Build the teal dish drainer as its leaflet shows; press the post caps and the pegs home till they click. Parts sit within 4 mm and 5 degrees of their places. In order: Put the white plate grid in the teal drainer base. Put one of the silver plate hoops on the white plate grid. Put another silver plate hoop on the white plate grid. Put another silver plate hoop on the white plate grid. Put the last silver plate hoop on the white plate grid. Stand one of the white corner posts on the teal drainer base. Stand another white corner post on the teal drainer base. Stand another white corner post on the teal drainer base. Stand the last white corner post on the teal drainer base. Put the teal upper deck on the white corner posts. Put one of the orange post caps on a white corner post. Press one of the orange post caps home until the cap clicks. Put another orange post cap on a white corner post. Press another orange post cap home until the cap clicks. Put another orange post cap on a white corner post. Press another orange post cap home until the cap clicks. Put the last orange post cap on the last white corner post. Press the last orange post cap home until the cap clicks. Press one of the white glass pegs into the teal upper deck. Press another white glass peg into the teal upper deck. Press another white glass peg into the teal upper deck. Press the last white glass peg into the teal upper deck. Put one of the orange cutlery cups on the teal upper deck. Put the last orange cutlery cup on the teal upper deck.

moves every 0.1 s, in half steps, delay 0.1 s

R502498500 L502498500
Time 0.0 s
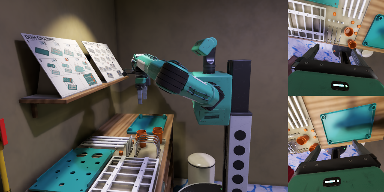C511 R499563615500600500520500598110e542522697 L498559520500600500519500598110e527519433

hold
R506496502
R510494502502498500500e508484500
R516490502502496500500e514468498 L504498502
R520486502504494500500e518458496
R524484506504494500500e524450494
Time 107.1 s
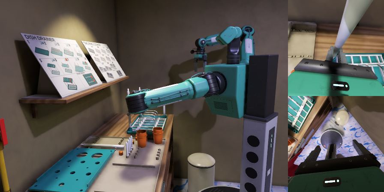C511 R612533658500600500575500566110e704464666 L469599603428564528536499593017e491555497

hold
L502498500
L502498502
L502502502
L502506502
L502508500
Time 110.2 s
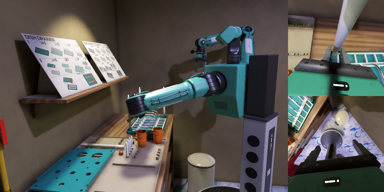C511 R611533658500600500575500566110e704463666 L470611603428564528536499593031e491559498

L532470487
L540464484
L539464482500500498500
L534468477497500495500
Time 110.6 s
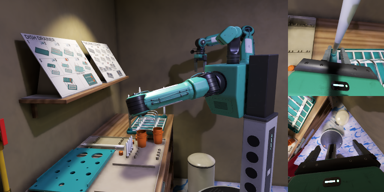C511 R612533658500600500575500566110e704463666 L475606601428564528536499593031e491558497

L524478469496498489500
L508494458492496479500
L492508449488494470500
L481516447487494466500
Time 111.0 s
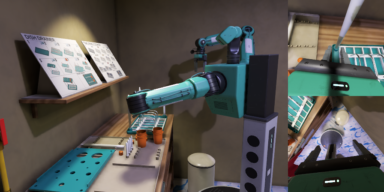C511 R612533658500600500575500566110e704463666 L480602595434571525535499594031e492555491

L477522446489496464500
L475524446489496464500
L472526444489496464500
L471526447489494464500
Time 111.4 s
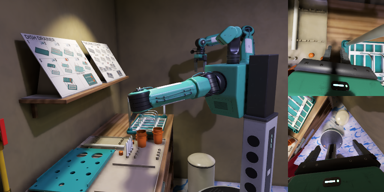C511 R611533657500600500575500566110e704463666 L475606584454587516531499595031e496550482

L471526447489494464500
L471526447489496464500
L471524447489496464500
L471522447489496464500
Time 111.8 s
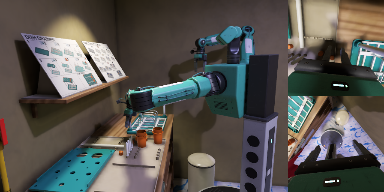C511 R611533657500600500575500566110e704463666 L468612573478597507528499596031e498549478

L471520449490496463500
L469520449490496463500e493500514
L469516449490496463500
L467512449490496463500
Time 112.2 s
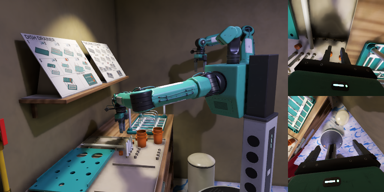C511 R611533657500600500575500566110e704463666 L462617562505600500525499597031e497549478

L469512449490496463500
L467510449489496464500
L468508451490496463500
L466508454490496463500
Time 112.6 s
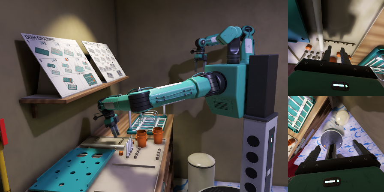C511 R611533657500600500575500566110e704463666 L454620551533594493522499597031e495551484

L467508456491496465500
L472508461492498469500
L479506468493498475500
L486504480494498483500
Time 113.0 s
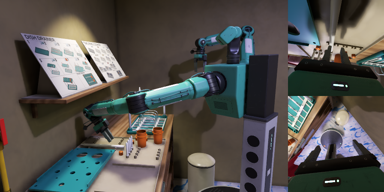C511 R611533657500600500575500566110e704463666 L447622542556582490520499598031e491556496

L494500489496498491500
L499498494
L501498496
hold
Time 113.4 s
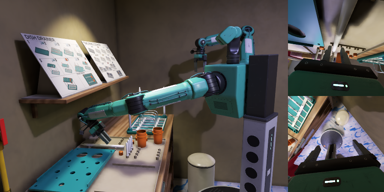C511 R611533658500600500575500566110e704463666 L444623539563576488519499598031e490559503

hold
L502510500
L502522500
L502530500
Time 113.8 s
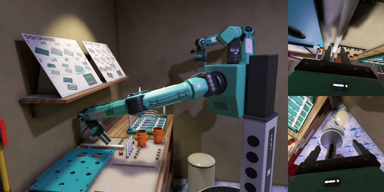C511 R611533657500600500575500566110e704463666 L444625539563577488519500598031e490559504

L502530500
L502524500
L502516500
hold
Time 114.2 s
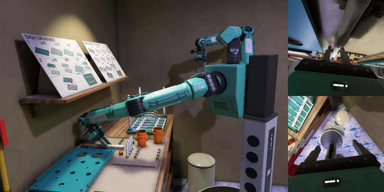C511 R611533657500600500575500566110e704463666 L444631539563577488519500598031e490562506

L504500501
hold
L504498499502500500479
hold
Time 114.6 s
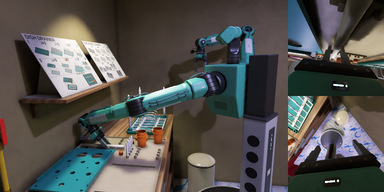C511 R611533657500600500575500566110e704463666 L444632539563577488519500598030e490563507

hold
hold
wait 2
L502478500e498486498
L502458502498502502500
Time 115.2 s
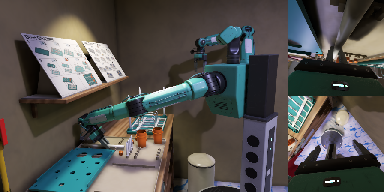C511 R611533657500600500575500566110e704463666 L444632539563577489519499598017e490563507

L505448505501504504500
L510452508502506508500
L516466517503514514500
L519480525506522519500
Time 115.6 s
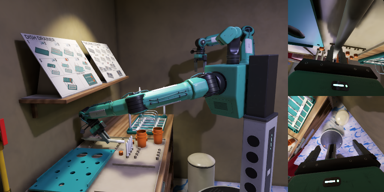C511 R611533657500600500575500566110e704464666 L445623540559579487522500597017e490558502

L524490530508526521500
L526494529509528523500
L528494529511530522500
L528494529513530522500
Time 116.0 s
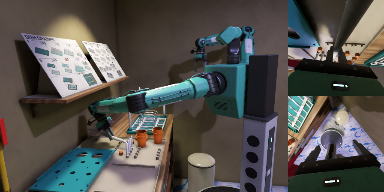C511 R611533657500600500575500566110e704464666 L450621547543588481541500591017e492554494

L530492527512530520500
L531490524512530520500
L531486524514530520500
L533484524516530517500
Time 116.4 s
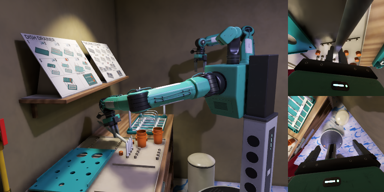C511 R611533657500600500575500566110e704464666 L456620552524595482560500580017e494552487

L533482522515532515500
L533480522515532515500
L533478522517532515500
L535476521517530513500
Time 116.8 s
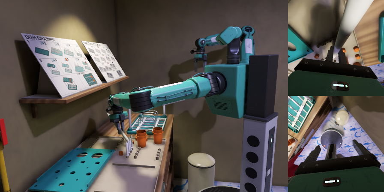C511 R611533657500600500575500566110e704464666 L462616557509599489577500564017e496549480

L535474523519532513500
L534474526520532510500
L536472525520532510500
L536472527520530508500
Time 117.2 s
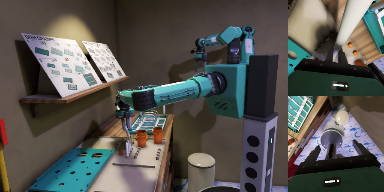C511 R611533657500600500575500566110e704464666 L469612562499600502590500544017e500547474

L538472527522530508500
L538472527522532508500
L540472527522532506500
L543472530523530503500
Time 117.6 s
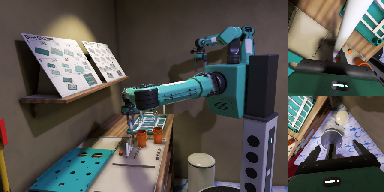C511 R611533657500600500575500566110e704464666 L477606567495598518597500523017e503544468

L545474530523530503500
L547474531523532502500
L549476531522532500500
L551476530524530499500
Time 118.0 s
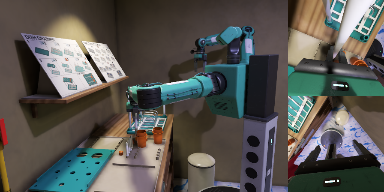C511 R611533657500600500575500566110e704464666 L486601574500594534600500500017e506543464

L553478532524530497500
L557478531524532495500
L559480531524532495500
L561482530524532495500
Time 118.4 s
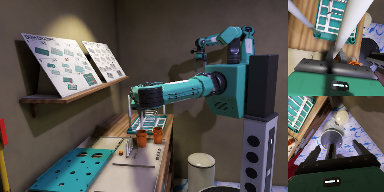C511 R611533657500600500575500566110e704464666 L497597580511587549597500478017e507542462

L563482530521532494500
L566484532521532492500
L563484530520530490500
L563486530520530488500
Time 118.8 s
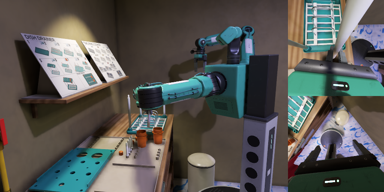C511 R611533657500600500575500566110e704464666 L510594587527577557590501456017e507542463

L563490528518530488500
L558498525516528489500e481510526
L546514517513522491500e482508524
L533528512509514494500
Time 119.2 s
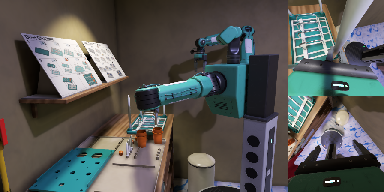C511 R611533657500600500575500566110e704463666 L522593592546567559579500438017e504544467

L520530506505508497500
L508524500
L502516498
hold
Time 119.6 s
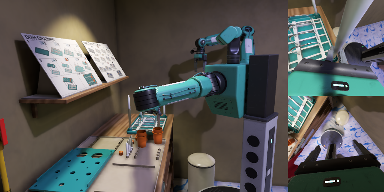C511 R611533657500600500575500566110e704463666 L525599593550564558576501434017e502546470

L502500500
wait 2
L504498499
L506500499
L506502501
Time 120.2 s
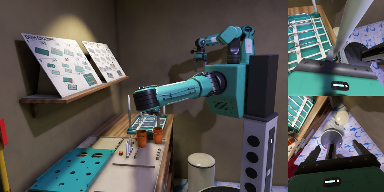C511 R611533657500600500575500566110e704463666 L525600593550564558576501434017e502546470

L504506499500500498500
L502510500
L502510500
L502510500
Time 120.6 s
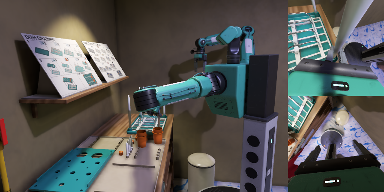C511 R611533657500600500575500566110e704463666 L525601593551564558576500434017e502547470

L502510500
L504510501
L504510499
L504510499
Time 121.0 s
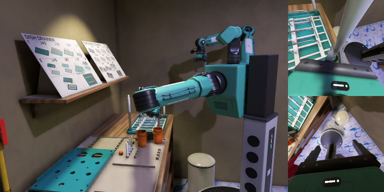C511 R611533657500600500575500566110e704463666 L525604593550564558576500435017e502547471

L502510500
L504510499
L504510499
L504510499
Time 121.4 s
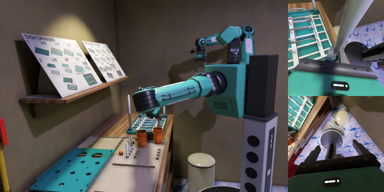C511 R611533657500600500575500566110e704463666 L525606593550564558576500435017e501548471

L504510499
L504510499
L504510499
L504510499
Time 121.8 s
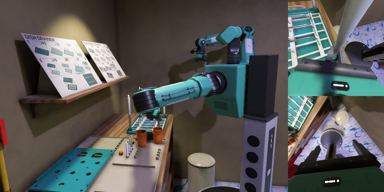C511 R611533657500600500575500566110e704463666 L525609593550564558576500435017e501549472

L504508499
hold
hold
L502498500500500500500
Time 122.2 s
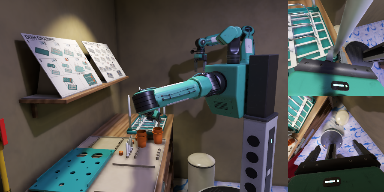C511 R611533657500600500575500566110e704463666 L525610593550564558576500435017e501549472

hold
hold
hold
L502498500500500500514
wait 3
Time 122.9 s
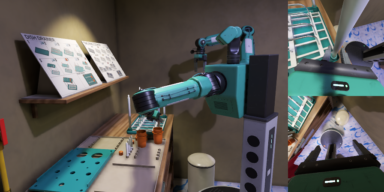C511 R611533657500600500575500566110e704463666 L525610593550564558576500435031e501549472

L502496498
L494486489498500500500
L483474479
L478466470
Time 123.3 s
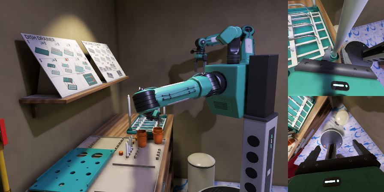C511 R611533658500600500575500566110e704463666 L524609592550564558576500435031e501548471

L472464465500498500500
L458464453498492502500
L443468442496484503500
L432478434495474505500
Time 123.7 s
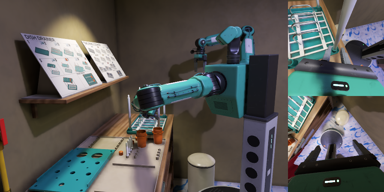C511 R611533658500600500575500566110e704463666 L516602583547565559578500438031e506543464

L429488431493468506508
L429496433491464506500
L430502435489462504509
L432504436489462504500
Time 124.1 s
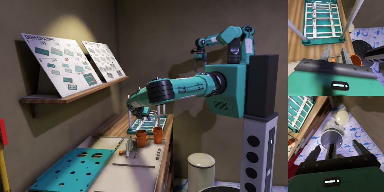C511 R612533657500600500575500566110e704463666 L501600569530570565591500458047e516535452

L432504436489462504508e537478470
L434506436489464504500
L434508436490464502508
L436510435490462502500
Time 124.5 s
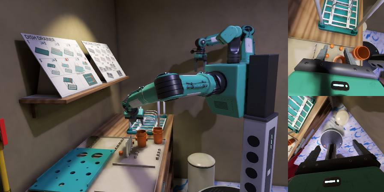C511 R611533657500600500575500566110e704463666 L486602556511575565599500484064e524530446

L436510437488462502509
L438510437488464500500
L438512437490464500508
L440514435489462498500
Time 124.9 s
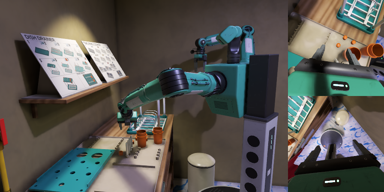C511 R611533657500600500575500566110e704463666 L472604543494580559599499510081e529525443

L440514435489462498508
L442514436489462498500
L443516438489464498500
L442516436489464496500
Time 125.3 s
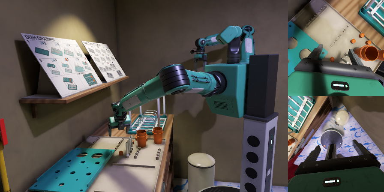C511 R611533657500600500575500566110e704463666 L459608530481585550593499537089e530522443

L444516436489464496500
L444516436491462496500
L444518436491462494500
L444518436491462494500
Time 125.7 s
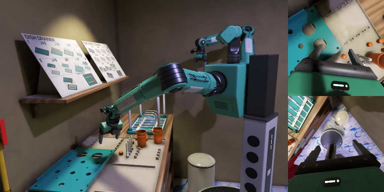C511 R611533657500600500575500566110e704463666 L446612516473589537580499561089e528521445

L446518435491464494500
L446518435493464493500
L446518433493462493500
L448520435492462491500
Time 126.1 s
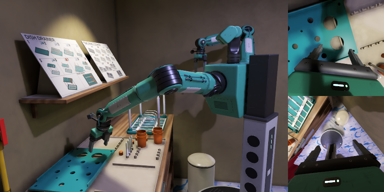C511 R611533657500600500575500566110e704463666 L434617503470592524561499580089e523523448

L448520437494462491500
L448520437494464491500
L450520437494464493500
L456518444496468493500
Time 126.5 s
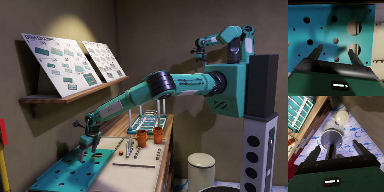C511 R611533657500600500575500566110e704463666 L422622489472595512537499593089e518528452

L464514454497474495500
L476510470497480496500
L486504482500488498500
L494500491500494498500
